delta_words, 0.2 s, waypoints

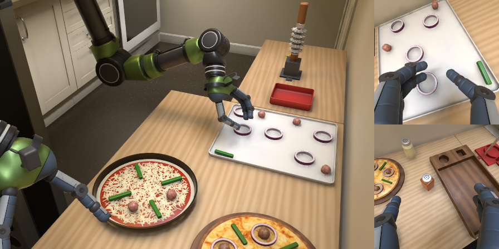R -181 412 308, 44 74 -51, -68 -10 -73, 126, tips 0 -75 146, 12 74 147, -12 74 147. L 163 570 845, 58 76 -30, -67 23 -70, 34, tips 0 26 145, 12 -25 146, -12 -25 147. Base. Camera 1439, 0 57 82, 100 0 0

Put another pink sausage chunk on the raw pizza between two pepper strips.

L right 41 down 6 away 52 ccw 1t500500501i500500500m500500500 B500500500
